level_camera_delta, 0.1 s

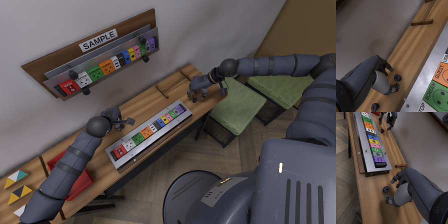R 130 660 453, 0 100 0, -99 0 12, 26, tips 15 17 124, 15 74 125, 6 43 74, -10 40 66, -21 39 60. L -235 660 306, 0 100 0, 15 0 -99, 27, tips 15 -17 124, 15 -74 125, 7 -44 75, -10 -40 66, -21 -39 60. Base. Camera 711, -1 88 48, 100 2 0

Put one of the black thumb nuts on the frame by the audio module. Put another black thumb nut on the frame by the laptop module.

R500508501500500500494t500504500i500496500m500500500r500499500l500500500 L500508500500500500495t500496500i500504500m500500500r500500500l500500500 B500500500
